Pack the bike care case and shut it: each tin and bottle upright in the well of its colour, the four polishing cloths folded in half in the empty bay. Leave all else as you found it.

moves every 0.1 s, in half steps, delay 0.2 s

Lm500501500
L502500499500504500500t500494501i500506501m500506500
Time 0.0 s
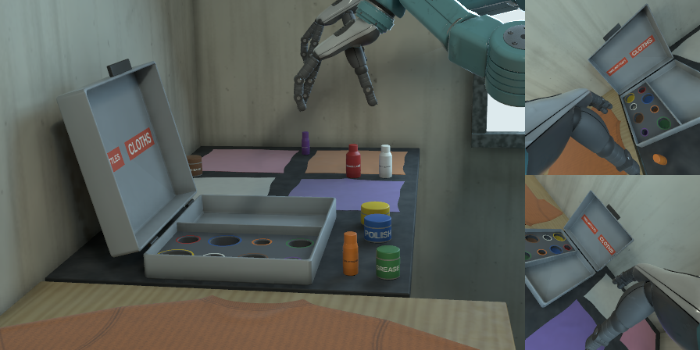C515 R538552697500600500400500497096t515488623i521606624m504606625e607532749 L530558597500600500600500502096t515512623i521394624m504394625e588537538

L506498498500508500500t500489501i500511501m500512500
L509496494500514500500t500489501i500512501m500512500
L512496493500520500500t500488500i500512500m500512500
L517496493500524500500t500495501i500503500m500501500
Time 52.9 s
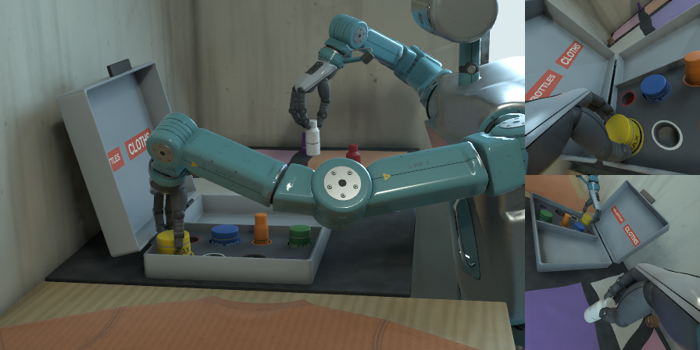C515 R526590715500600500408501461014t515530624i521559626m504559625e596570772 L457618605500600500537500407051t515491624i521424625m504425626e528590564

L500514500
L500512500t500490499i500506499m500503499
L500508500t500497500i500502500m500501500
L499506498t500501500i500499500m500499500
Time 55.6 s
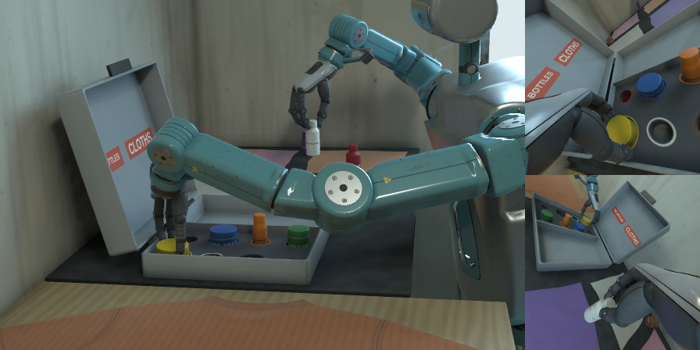C515 R526590715500600500408501461014t515530624i521559626m504559625e596570772 L458616604500600500537500407057t516493624i521421625m504420626e528588564

L519436467t499498500m500495500
L532456440
Rt503513496m500497499 L539476424
L542484421
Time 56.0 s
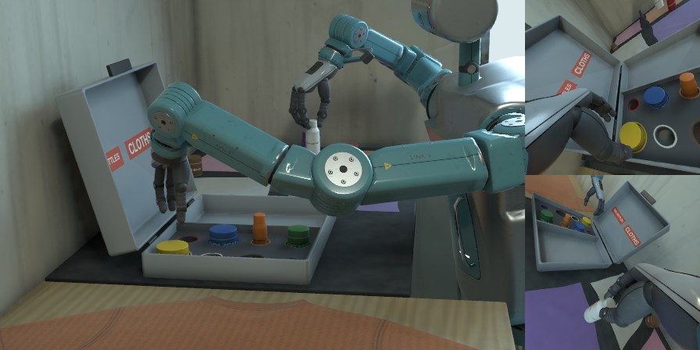C515 R526590716500600500408501461014t515530624i521559626m504559625e596570772 L461602599500600500537500407060t515492624i521417626m504417626e529584559

L542490421e524514432
L541490419
L543490418
L542488421e532502440
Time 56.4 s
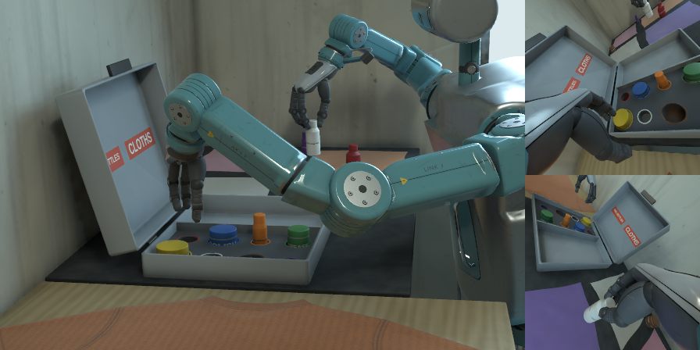C515 R526590715500600500408501461014t516530624i521559626m504559625e596570772 L469599582500600500537500407060t515491624i521417626m504416626e534588544

L540490422e536494438
L539490424e538488439
L534492435e536486449
L527492450e525492466
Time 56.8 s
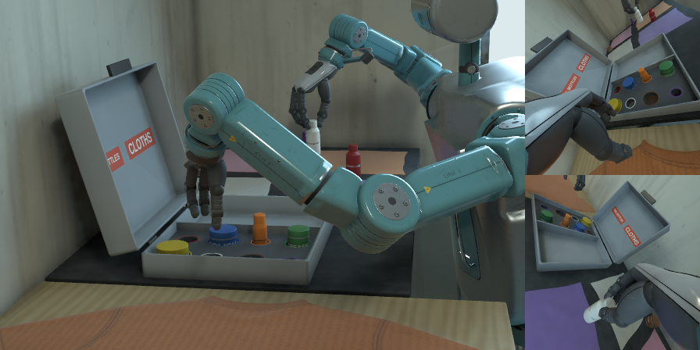C515 R526590715500600500408501461014t516530624i521559626m504559625e596570772 L478596565500600500537500407060t515491624i521417626m504416626e542588531

L518494465e517494478
L512498476
hold
L503500497
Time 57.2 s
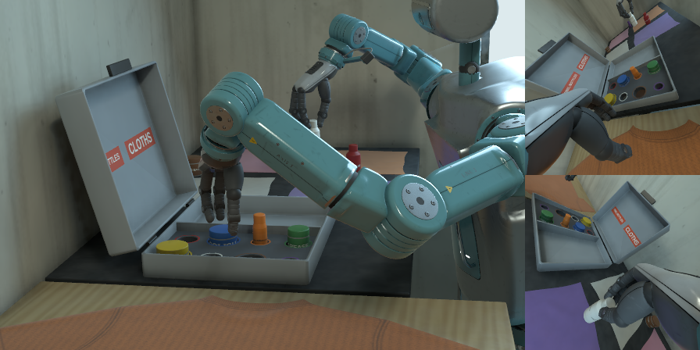C515 R526590715500600500408501461014t516530624i521559626m504559625e596570772 L484595555500600500537500407060t515491624i521417626m504416626e547586525

hold
hold
R495500487
R487498473500498500500
R478500457
